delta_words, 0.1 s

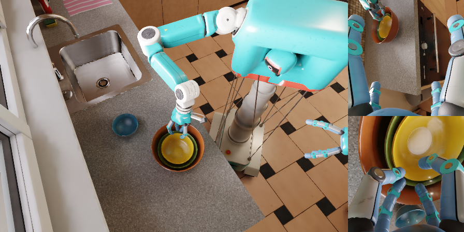R 2 843 409, -14 96 -26, -91 -23 -35, 26, tips 0 -11 122, 31 0 122, 0 29 124, -9 0 122. L 439 671 292, -74 56 36, 51 13 85, 126, tips 0 73 123, 73 0 123, 0 -73 123, -73 0 123. Camera 954, -2 87 49, 100 2 0

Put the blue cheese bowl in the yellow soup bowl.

R left 33 up 18 away 22 cw 5 open 23t500483500i511500500m500509499r481500501 L right 0 tipaway 0
